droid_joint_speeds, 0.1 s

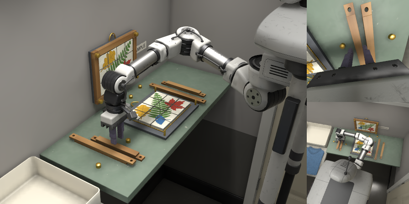R joints 17 101 -95 106 -80 82 83, 634 287 48, -1 1 -100, -8 100 1, 30. Torso joints 615. Base. Camera -57 1033 827, 50 -69 -53, -81 -59 2

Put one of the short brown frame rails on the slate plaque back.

[-0.02, -0.03, -0.04, -0.02, -0.03, -0.02, 0.01, 0.73, -0.001, 0.000, 0.000, 0.00]
